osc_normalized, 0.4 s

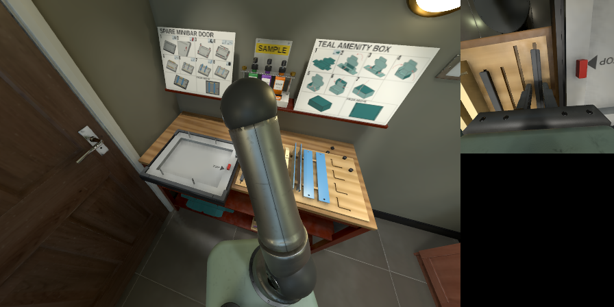R 480 33 49, 0 0 -100, 42 91 0, 22. Base. Camera 10 146 698, 65 -4 -75, -6 -100 0

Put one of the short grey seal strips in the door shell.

[0.002, -0.003, -0.069, 0.000, 0.000, 0.000, 0.72, 0.000, 0.000, 0.000]
